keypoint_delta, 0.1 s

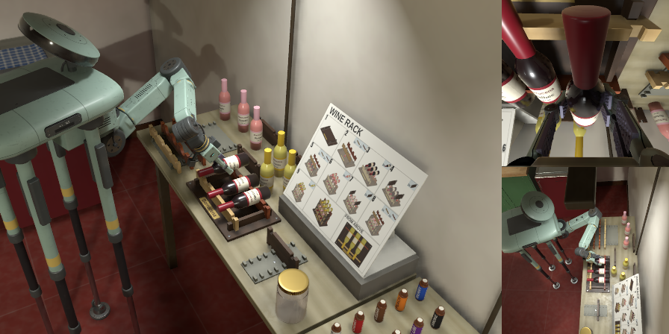R -80 1128 1497, 50 82 28, -50 0 87, 49. Base. Camera 1238, 1 60 80, 100 -1 0

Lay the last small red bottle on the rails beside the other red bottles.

R498522499494501509506499491
